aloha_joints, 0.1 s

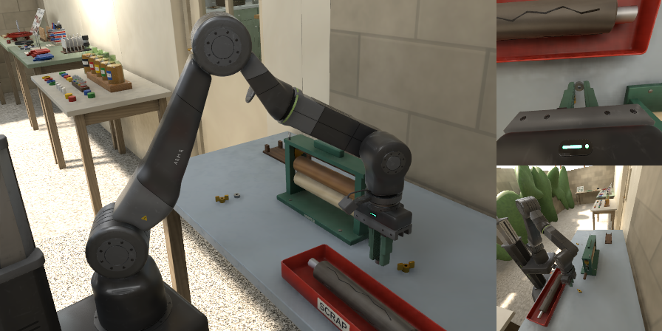R joints 33 39 81 0 60 -23, 463 -337 47, 0 0 -100, 16 99 0, 17. Torso joints 344. Base. Camera -256 -797 619, 59 71 -40, 75 -66 -6
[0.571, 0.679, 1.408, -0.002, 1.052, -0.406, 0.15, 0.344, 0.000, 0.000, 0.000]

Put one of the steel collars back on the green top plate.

[0.542, 0.623, 1.347, -0.002, 1.171, -0.378, 0.00, 0.343, 0.000, 0.000, 0.000]
